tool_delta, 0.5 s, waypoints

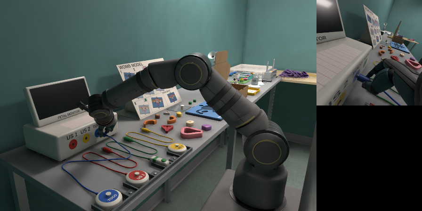R -210 379 870, -41 87 28, 56 0 83, 3, tips 12 29 104, 13 51 105, 5 38 53. Base. Camera 431, 0 29 96, 100 0 0

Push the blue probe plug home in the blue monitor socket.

R507497504500500500497t507531484i507467482m500500501 B500500500
